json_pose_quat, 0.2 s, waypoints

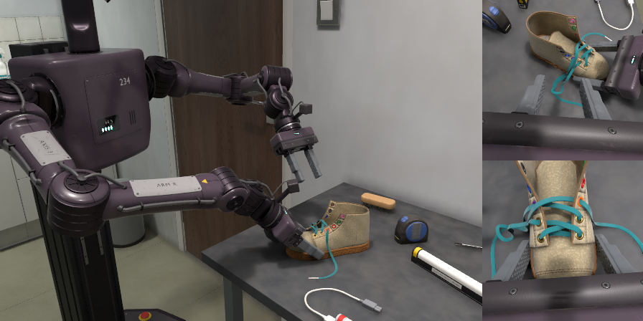R 605 115 23, 57 48 -67, 64 -77 0, 80. L 559 209 156, 56 -32 -77, -49 -87 0, 44. Base. Camera 888 -677 547, -48 81 -35, 87 50 -3
{"right": {"position": [0.605, 0.115, 0.023], "rotation": [0.140, -0.860, -0.311, -0.380], "gripper": 0.080}, "left": {"position": [0.559, 0.209, 0.156], "rotation": [0.088, 0.909, -0.240, 0.330], "gripper": 0.044}, "base": [0.000, 0.000, 0.000]}

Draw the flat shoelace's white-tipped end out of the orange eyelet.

{"right": {"gripper": 0.070}, "left": {"position": [0.580, 0.179, 0.139], "rotation": [0.095, 0.904, -0.259, 0.326], "gripper": 0.041}}
